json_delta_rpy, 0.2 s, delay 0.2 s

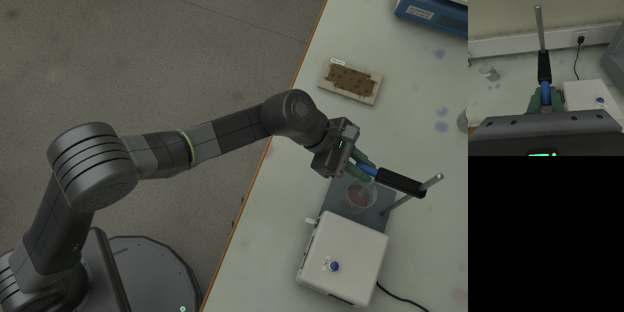R -20 -721 1134, -60 -57 -56, -69 72 0, 17. Camera -158 -366 2005, 30 -13 -95, -39 -92 0

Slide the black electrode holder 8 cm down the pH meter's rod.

{"arm": {"position": {"x": 0.0, "y": 0.0, "z": -5.6}, "grip": 0.00}}
